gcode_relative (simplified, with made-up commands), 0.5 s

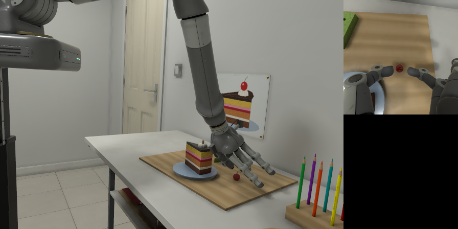R 723 99 51, 48 20 -85, 46 -89 5, 32, tips 0 -29 158, 30 125 157, 0 26 161, -30 123 158. Base. Camera 403 -747 365, 8 99 -15, 100 -8 6

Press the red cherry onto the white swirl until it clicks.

G91 G1 X-0.2 Y0.0 Z-22.1 A0.0 B0.0 C0.0 S29.6
M100 (thumb) 0.0 1.4 -0.1
M100 (middle) 0.0 -1.1 0.1
